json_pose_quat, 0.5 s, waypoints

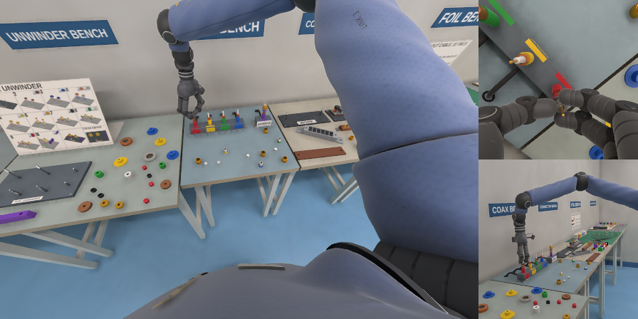R 840 85 100, -6 7 -100, -71 69 9, 0, tips 0 -13 157, 15 9 159, -15 5 159. Base. Camera 132 -17 568, 63 -12 -77, -18 -98 0
{"arm": {"position": [0.840, 0.085, 0.100], "rotation": [0.016, 0.389, -0.920, -0.042], "gripper": 0.000, "thumb": [0.000, -0.013, 0.157], "index": [0.015, 0.009, 0.159], "middle": [-0.015, 0.005, 0.159]}, "base": [0.000, 0.000, 0.000]}

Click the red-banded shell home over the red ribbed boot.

{"arm": {"position": [0.839, 0.085, 0.078], "rotation": [0.017, 0.389, -0.920, -0.043], "thumb": [0.000, -0.011, 0.157], "index": [0.015, 0.006, 0.159], "middle": [-0.015, 0.004, 0.159]}}
